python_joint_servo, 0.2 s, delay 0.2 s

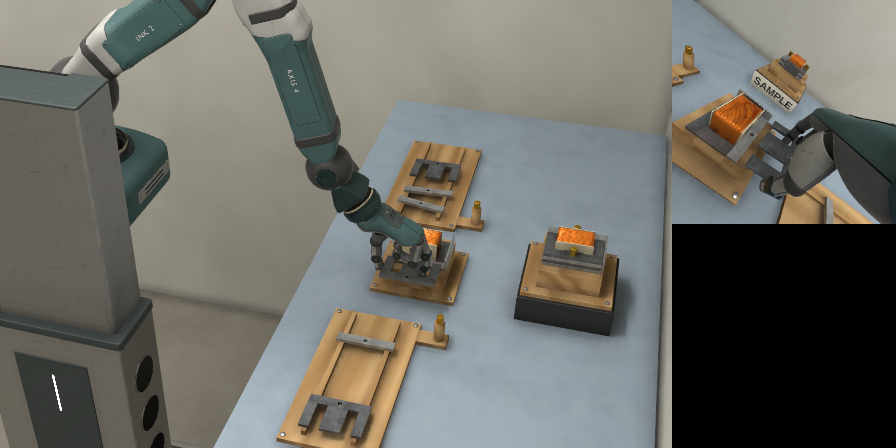R joints 81 42 121 -21 11, 157 -502 73, 11 0 -99, 0 -100 0, 39, tips 16 10 125, 15 83 126, 6 44 63. Torso joints 739. Base. Camera -1142 -784 1082, 79 24 -57, 29 -96 0
arm.servo_j([1.421, 0.739, 2.116, -0.370, 0.184])
arm.gripper.move(0.039)
arm.move_thumb(0.016, 0.010, 0.125)
arm.move_index(0.015, 0.083, 0.126)
arm.move_middle(0.006, 0.044, 0.063)
torso.move(0.739)
base.move(0.000, 0.000, 0.000)

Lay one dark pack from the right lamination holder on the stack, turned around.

arm.servo_j([1.413, 0.756, 2.107, -0.381, 0.192])
arm.gripper.move(0.023)
arm.move_thumb(0.016, 0.029, 0.123)
arm.move_index(0.017, 0.065, 0.124)
